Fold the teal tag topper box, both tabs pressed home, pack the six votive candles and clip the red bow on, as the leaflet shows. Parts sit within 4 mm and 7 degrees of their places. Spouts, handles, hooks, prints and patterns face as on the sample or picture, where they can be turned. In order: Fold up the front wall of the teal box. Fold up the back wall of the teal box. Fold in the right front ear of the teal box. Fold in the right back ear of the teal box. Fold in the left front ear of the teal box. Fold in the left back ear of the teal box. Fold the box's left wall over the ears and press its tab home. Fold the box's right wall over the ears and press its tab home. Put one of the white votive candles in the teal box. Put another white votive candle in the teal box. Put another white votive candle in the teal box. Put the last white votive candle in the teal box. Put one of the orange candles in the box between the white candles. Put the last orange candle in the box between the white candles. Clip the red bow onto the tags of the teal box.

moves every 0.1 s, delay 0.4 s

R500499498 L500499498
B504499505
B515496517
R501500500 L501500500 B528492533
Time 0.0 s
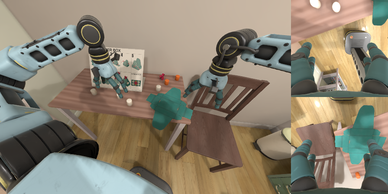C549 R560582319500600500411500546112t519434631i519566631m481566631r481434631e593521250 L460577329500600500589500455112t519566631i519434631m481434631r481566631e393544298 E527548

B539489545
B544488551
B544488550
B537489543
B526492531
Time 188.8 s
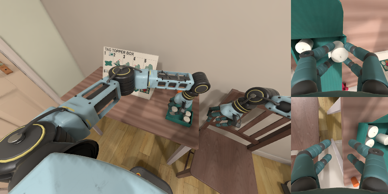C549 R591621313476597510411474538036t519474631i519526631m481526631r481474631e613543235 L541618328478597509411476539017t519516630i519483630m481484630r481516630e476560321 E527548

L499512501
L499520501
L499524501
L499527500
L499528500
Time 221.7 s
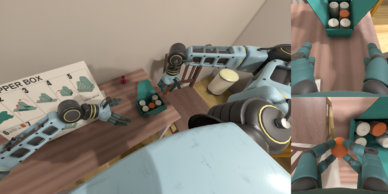C558 R527614333500600501410500456014t519485630i519515630m481516630r481484630e599548309 L468618300564570531544500410112t518567632i519434631m481434631r481566631e385580222 E471557

hold
Rt499505498i500492497m500491496r500509496
Rt499504498i500494498m500493497r500507497
hold
R499500499t500504499
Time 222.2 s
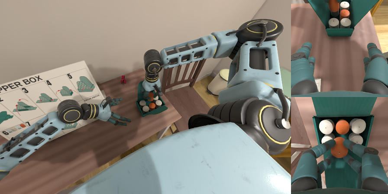C558 R505615323501600500410501456014t519485630i519515630m481516630r481484630e578540323 L468618300564570531544500410112t518567632i519434631m481434631r481566631e386580222 E471557

R499505498r500507498
R500511498
R500517498
R500521499
R500522499
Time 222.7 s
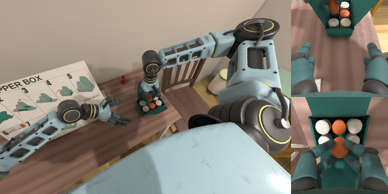C558 R504615323500600500410500456015t519484630i519515630m481516630r481484630e578540324 L468618300564570531544500410112t518567632i519434631m481434631r481566631e386580222 E471557

R501523499t499505498i501492497m501491497r501509497
R501520499t499506498i501491497m501490497r501510497
R501516499t499507497i501490496m501489496r501511496
R500510499
Rt500504499i500494498m500493498r500507498
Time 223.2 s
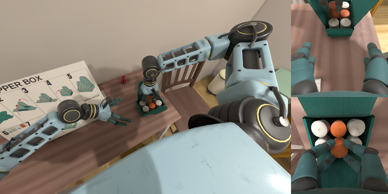C558 R504621323500600500410500456015t519484631i519515630m481516630r481484630e576542325 L468618300564570531544500410112t518567632i519434631m481434631r481566631e386580222 E471557

Rt500501500i500498499m500498499r500502499
Rt500499500i500501500m500501500r500499500
Rt500497500i500503500m500503500r500497500
Rt500497500i500503500m500503500r500497500
hold
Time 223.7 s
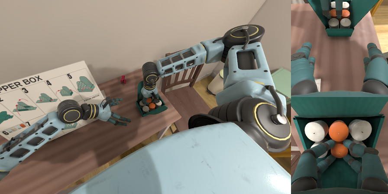C558 R504628323500600500410500456014t519485630i519515630m481516630r481484630e575545325 L468618300564570531544500410112t518567632i519434631m481434631r481566631e386580222 E471557

hold
hold
R500499499t500499500i500501500
R500495499t500498500m500501500r500499500
R500491499i500502500
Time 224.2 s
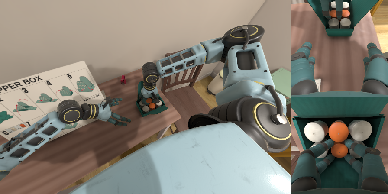C558 R504628323500600500410500456021t519481630i519519630m481519631r481481631e575545325 L468618300564570531544500410112t518567632i519434631m481434631r481566631e386580222 E471557

R500487499i500502501
R500486499m500501501
R500483499r500499501
R504482500t499495500i500505500m500505500r500494500
R521484506500502500500m500505500e523496488
R541488513500504500500r500496500
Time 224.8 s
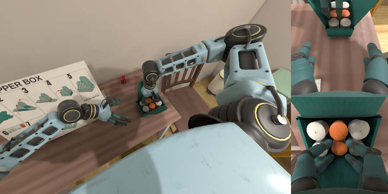C558 R504625323500600500410500456026t519479631i519521631m481520631r481479631e575544325 L468618300564570531544500410112t518567632i519434631m481434631r481566631e386580222 E471557

R558491518500506500500
R565493520500507500500
R566493524500508500500
R561494528500508499500
R541495540500508499500
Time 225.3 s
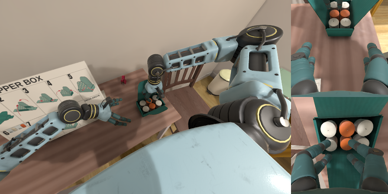C558 R511620326500600500409500458035t518474631i519526631m481525631r481474631e583543321 L468618300565570531544500410112t518567632i519434631m481434631r481566631e386580222 E471557

R519497552500507499500
R496498560500507499500
R481499564501507499500e461481537
R472498565501508499500e451481541
R469498565502508499500
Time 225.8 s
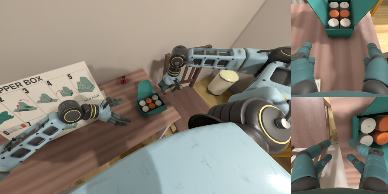C558 R532617338499600500405499468036t518474631i519526631m481526631r481474631e601550306 L468619300564570531544500410112t518567632i519434631m481434631r481566631e385580222 E471557

R468497564502508500500
R466498564502508500500
R462499561502508500500
R457499555502507500500
R447499536502507500500
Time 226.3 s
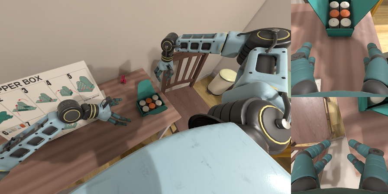C558 R526617362500600499403500478036t518474631i519526631m481526631r481474631e588543318 L468618300564570531544500410112t518567632i519434631m481434631r481566631e386580222 E471557

R438499515502507501500
R432499496502508501500
R430499483501508501500
R431500477501508500500
R431499474501507500500
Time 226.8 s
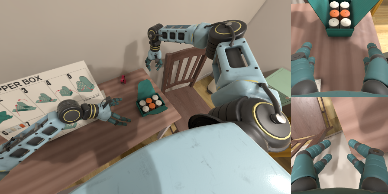C558 R510616383501600499401501488036t518474631i519526631m481526631r481474631e563543329 L468618300564570531544500410112t518567632i519434631m481434631r481566631e386580222 E471557

R432499473501507500500
R432500473500507501500
R432500473500508501500
R436499475500507501500
R454499481
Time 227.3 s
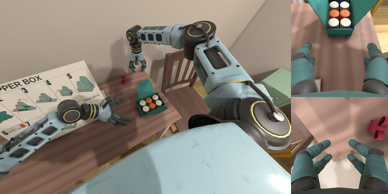C558 R483616378501600500400501498036t518474631i519526631m481526631r481474631e543545330 L468618300564570531544500410112t518567632i519434631m481434631r481566631e386580222 E471557

R474499488501503501500
hold
hold
hold
R501500499500500500500
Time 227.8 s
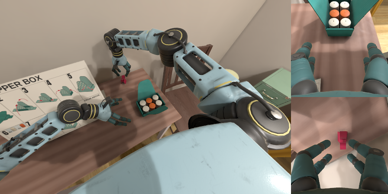C558 R459616369501600500400501507036t518474631i519526631m481526631r481474631e522548325 L468618300565570531544500410112t518567632i519434631m481434631r481566631e386580222 E471557

hold
hold
hold
hold
hold
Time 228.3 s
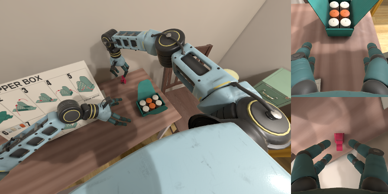C558 R458616368500600500400500508036t518474631i519526631m481526631r481474631e520548324 L468618300564570531544500410112t518567632i519434631m481434631r481566631e386580222 E471557

R502499499
R503499499
hold
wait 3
R500506499500499500500i500499500m500499500r500501500 L512512504
R500514500t500503500i500494499m500494499r500506499 L523524509
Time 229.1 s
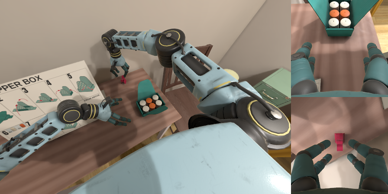C558 R458616368500600500400500508036t518474631i519526631m481526631r481474631e520548325 L468618300565570531544500410112t518567632i519434631m481434631r481566631e386580222 E471557

R500524500t500499501i500499500m500499500r500501500 L533533514
R501529500t500503500i500495499m500495499r500505499 L538534517
R501525499t500499500i500502500m500502500r500498500 L542529519
R501518499t500506500i500495500m500495500r500505500 L543522519
R502511499t500512500i500489500m500489500r500510500 L533514514
R502506499
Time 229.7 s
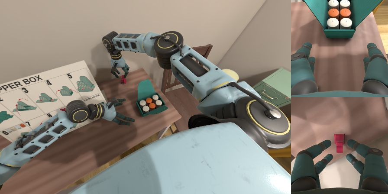C558 R458620368500600500400500507032t518475631i519523631m481523631r481477631e519550324 L473623302565570531544500410112t518567632i519434631m481434631r481566631e389583226 E471557

Rt500501500i500498500m500498500r500502500
Rt500503498i500494498m500494498r500506498 L503500500
Rt500506497i500489496m500489496r500511496
Rt500508497i500488495m500488495r500512495 Lt501494499i500506500m500506500r500494500
Lt501488499i500512500m500512500r500488500
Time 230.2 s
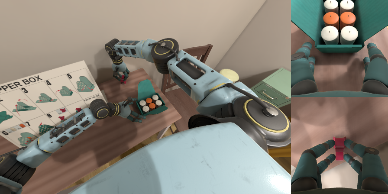C558 R458627368500600500400500507015t518485631i519516631m481516631r481484631e517554323 L487632309565570531544500410112t518567632i519434631m481434631r481566631e399590236 E471557

Ri500490496 Lt500489499i500511500
Rr500511496 L500500499t500499500i500503500m500503500r500497500
Lt500497501i500508501m500507501r500492501
Lt500492502i500514502m500512502r500488502
Li500515502m500513502r500487502
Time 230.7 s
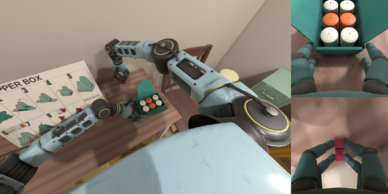C558 R458628368500600500400500507013t518485630i519515630m481515630r481485630e517555323 L488632309564570531544500410105t519560632i519439632m481439632r481561631e400590236 E471557

L500499499t500490501i500515502m500511501r500488501
Lt500491501i500514501m500508500r500492500
Lt500491500
R501499498 L500499499t500494500i500511500m500500499r500500499
R501494498 Lt500497500i500507500m500495499r500505499
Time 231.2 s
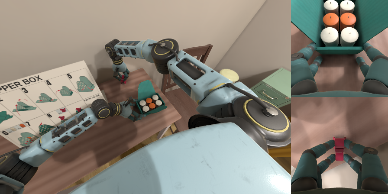C558 R458628368500600500400500507013t518485630i519515630m481515630r481485630e517555323 L488632309564570531544500410091t519554632i519447632m481453633r481546633e400590236 E471557

R501487498 Lt500498500i500505500m500492499r500508499
R501478499 L499499498t500499500i500503500m500492499r500508499
R501471498500499500500 Li500502501m500496500r500504500
R501467498500496500500e502481501 Lt500499500i500501500m500502500r500498500e500500499
R502465497500493500500 L498498498t500501500i500499500e498496500
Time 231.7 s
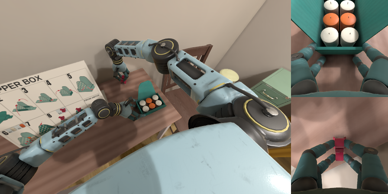C558 R458627368500600500400500507013t518485630i519515630m481515630r481485630e518554323 L488632309564570531544500410089t519553631i519448632m481459633r481541633e400590236 E471557

R505465494500486500500 L491497495t500503500i500497500m500501500r500499500e492494495
R508467491500481500500 L485495490500499500500t500505500i500495500m500497500r500503500e487493488
R512470486500476500500 L488489483500493500500t500511500i500488500m500482500r500520500e485495482
R516473483500475500500 L496482477500487500500i500490500m500481499r500519500
R519477479500474500500 L505477473500483500500r500516499
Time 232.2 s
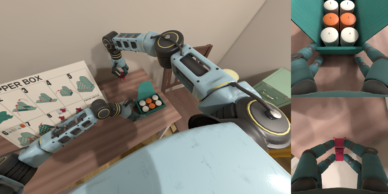C558 R458617368500600500400500504013t518485630i519515630m481515630r481485630e520548324 L487632309564570531544500410091t519554631i519446631m481454632r481545632e399590236 E471557

R522481478499474500500 L510474473500480500500m500493499
R523483476499473500500 L515474478500479500500r500503499
R523484476499473500500 L518475486501479500500
R522484476500473500500 L522479496501481499500
R522485476500473499500 L522482504501484499500
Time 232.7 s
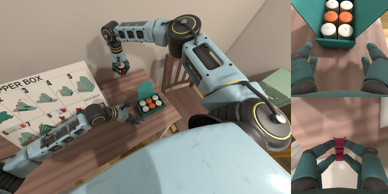C558 R462606363500600501403500474013t518485630i519515630m481515630r481485630e530539327 L484628303561570538553500415112t519566631i519435631m481438632r481563632e395589230 E471557

R522485476499474499500 L515484511
R522485476499474499500 L505486516500496500500
R522485476499474499500 L497488519500500500500e500490515
R522485476499473500500 L493489520500502500500
R522485476500473500500 L491490520500503500500
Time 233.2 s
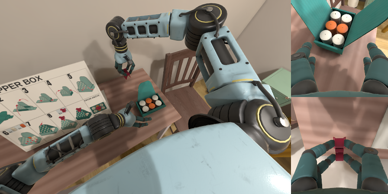C558 R471600355500600501419500441013t518485630i519515630m481515630r481485630e543534329 L491619298549570553573500432112t519566631i519434631m481434632r481566631e400596230 E471557

R522485476500473500500 L490491521
R522485476500474499500 L490493522500503500500
R522486476499474499500 L491495522500504500500
R523487476499474499500 L495497519501509500500
R523488475499473500500 L499499515501514500500
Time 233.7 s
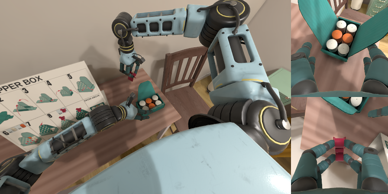C558 R480594346500600500445500416013t518485630i519515630m481515630r481485630e554532328 L490614306548570554575500434112t519566631i519434631m481434632r481566631e402594235 E471557

R524490474500473500500 L503499512501518500500
R524492474500473499500 L506499511500520500500
R524495474500474499500 L507499510500521500500
R524497474499474499500 L508499509500520500500t500494500i500506500m500505499r500494500
R524498474499474499500 L506499504500515499500t500488500i500512500m500511499r500488500
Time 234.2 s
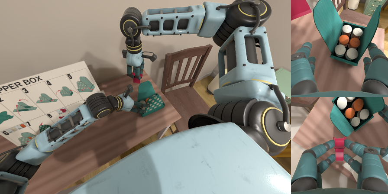C558 R489588335499600500482500402013t518485630i519515630m481515630r481485630e567531325 L488613314553570548567500425112t519566631i519434631m481434632r481566631e401589240 E471557

R524499473499473500500e523503490 L505499499t500488500
R524499473500473500500 L503499495t500489500i500510500m500511500r500490500
R522499474500475500500 L503499493t500488500i500510500m500512500r500490500
R516499481500482499500 L503500492t500488500i500511500m500512500r500489500
L503500493t500489500i500510500m500511500r500490500
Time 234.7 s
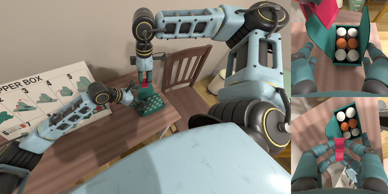C558 R498587327500600500515500401013t518485630i519515630m481515630r481485630e575533323 L490613317563570533547500412105t519560631i519439632m481439632r481561632e403586245 E471557

R503500495 L503500493t500488500i500510500m500512500r500490500
L502500493t500490500i500511500m500512500r500490500
R500500498 L502500493t500495500i500511500m500505500r500489500e497498499
L503500492t500497500i500504500m500505500r500496500
L503500492i500505500m500503500r500495500
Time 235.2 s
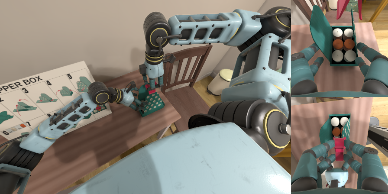C558 R506587319500600501543501410013t518485630i519515630m481515630r481485630e582534320 L492613316565569531544500410071t519542631i519455632m481456631r481545632e403586245 E471557

L503500493t500496499i500504499m500506499r500496499
Lt500492498i500510498m500510498r500490498
Lt500492499i500512498m500513498r500488498
Li500508499m500508499r500493499
Lt500499500i500501500m500502500r500499500
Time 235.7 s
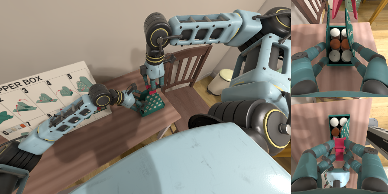C558 R506587318500600500544500410013t518485630i519515630m481515630r481485630e582534319 L493613313565570532544500410052t519533631i519465632m481466631r481534632e402586244 E471557

Lt500504501m500496501r500503501
Li500497501m500495501r500504501
Lt500504501i500497501m500495501r500504501
Lt500495500i500501500m500501500r500499500
Lt500495500i500501500r500499500
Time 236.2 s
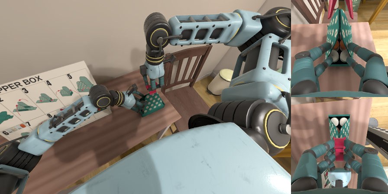C558 R506587318500600500544500410013t518485630i519515630m481515630r481485630e582534319 L494613312565570531544499410033t519525630i519475630m481477630r481524630e402586244 E471557

Lm500501500
R499499499 Lt500506500i500497500m500495500r500504500
R498499498 L500499498i500496500
Lt500499500i500501500m500501500r500499500
Lt500494500r500498500
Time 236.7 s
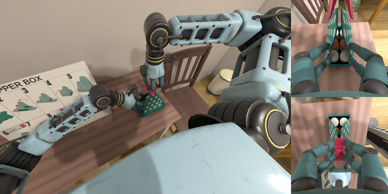C558 R506587318500600500544500410013t518485630i519515630m481515630r481485630e582534320 L494613312565570531544499410036t519525631i519473631m481475630r481526631e402586244 E471557

Lt500502500i500499500m500497501r500502500
Li500497500r500504500
hold
Lt500494500i500503500m500502500r500498500
Lt500493500
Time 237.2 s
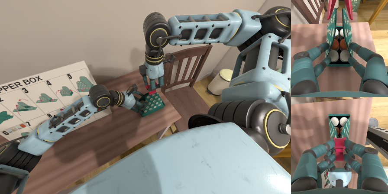C558 R506587318500600500544500410013t518485630i519515630m481515630r481485630e582534320 L494613312565570531544499410038t519526631i519472631m481474630r481527631e402586244 E471557

R500502499t500509497i500485494m500485494r500516493
R500508499t500512495i500481491m500480491r500520490 Lt500506500i500498500m500495500r500503500
R500515499500499500500r500521490 Lt500507500m500495500
R500519499i500481491 Lt500498500i500501500m500501500r500499500
R500520499m500480490 Lr500497500
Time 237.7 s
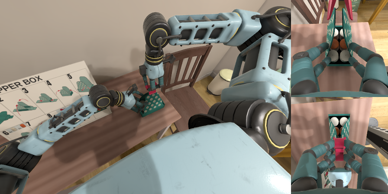C558 R506587318500600500544500410013t518485630i519515630m481515630r481485630e582534320 L494613312565570531544499410039t519526631i519471631m481473631r481529631e402586244 E471557

R500516499
R500511499 Lt500505500i500498500m500495500r500503500
R500508498
R500506498
R500506499
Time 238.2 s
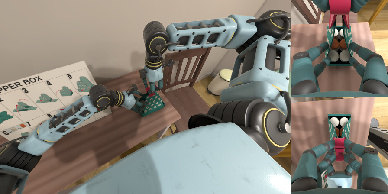C558 R506592318500600500545500411013t518486630i519514630m481514630r481486630e582536320 L494613312565570531544499410039t519526631i519471631m481473631r481529631e402586244 E471557

R500505499 Lt500502500i500498500
Lr500501500
Li500499500
hold
hold
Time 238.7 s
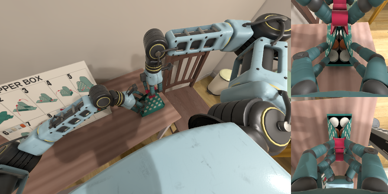C558 R506596318500600500545500411013t518486630i519514630m481514630r481486630e582537321 L494613312565570531544499410045t519531631i519469631m481469631r481531631e402586244 E471557

Lt500509500i500490500m500490500r500510500
R500499499t500509497i500485494m500485494r500515494 Lt500521500i500478500m500478500r500522500
Rt500503499i500495498m500495498r500505498 Lt500524500i500475500m500475500r500525500
Rt500499500i500501500m500501500r500499500
Rt500497500i500503500m500503500r500497500
R499499498t500495500i500505500m500505500r500495500
Rt500486500i500514500m500514500r500486500
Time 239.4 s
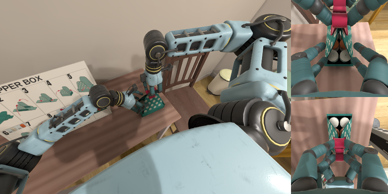C558 R506597318500600500545500411013t518485630i519514630m481514630r481485630e582537321 L494613312565570531544499410074t519546632i519456632m481456631r481544631e402586244 E471557

Rr500487501
R500499499t500491501r500491501
Ri500504500m500504500
hold
Rr500499500 L498499497500500501500
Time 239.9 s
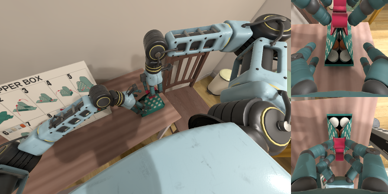C558 R506596318500600500545500411032t518475630i519524631m481524631r481476630e582537321 L494613312565570531544499410099t519558631i519442631m481443631r481558631e402586244 E471557

L487494489499500503500
R500497498 L476487480498500506500
R500487498 L467482472497500508500
R501475498 L462480469496500509500
R507469500 L461480467495500509500
